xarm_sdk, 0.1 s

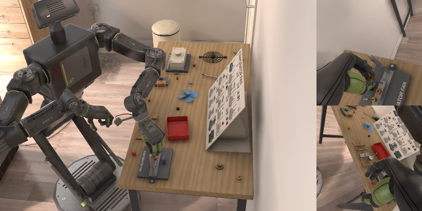R 331 -112 1011, 0 0 -100, 36 93 0, 38, tips 15 20 125, 24 73 125, 6 73 126, -10 40 66, -21 39 60. L 575 -67 959, 4 -2 -100, -98 17 -4, 3, tips 14 -39 124, 23 -58 125, 6 -55 125, -10 -43 56, -22 -42 51. Base. Camera 1368 -888 2193, -51 56 -65, 78 62 -7
right.set_servo_cartesian([331.0, -112.3, 1010.7, 179.9, -0.2, 158.7])
right.set_gripper_position(338)
right.move_thumb(15.2, 20.1, 124.7)
right.move_index(24.1, 73.5, 125.2)
right.move_middle(6.1, 73.2, 125.5)
right.move_ring(-9.6, 40.2, 65.7)
right.move_little(-21.4, 38.8, 59.7)
left.set_servo_cartesian([575.0, -66.9, 959.3, -177.7, -0.8, -100.0])
left.set_gripper_position(23)
left.move_thumb(14.4, -38.7, 124.3)
left.move_index(23.4, -57.6, 124.8)
left.move_middle(5.7, -55.1, 125.1)
left.move_ring(-10.1, -43.2, 56.0)
left.move_little(-22.0, -41.8, 51.2)
base.move(0.0, 0.0, 0.0)

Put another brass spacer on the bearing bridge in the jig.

right.set_servo_cartesian([330.8, -112.5, 1010.7, 179.9, -0.2, 158.7])
right.set_gripper_position(339)
right.move_thumb(15.3, 19.9, 124.7)
right.move_index(24.0, 73.5, 125.2)
right.move_middle(6.1, 73.3, 125.5)
right.move_ring(-9.6, 40.1, 65.4)
right.move_little(-21.2, 38.7, 59.8)
left.set_servo_cartesian([575.0, -67.2, 955.0, -178.0, -0.6, -100.0])
left.set_gripper_position(0)
left.move_thumb(15.1, -46.3, 122.1)
left.move_index(22.4, -53.0, 123.2)
left.move_middle(6.4, -52.3, 123.9)
left.move_ring(-10.2, -43.5, 55.8)
left.move_little(-21.6, -41.8, 51.3)
base.move(0.2, -0.1, 0.0)
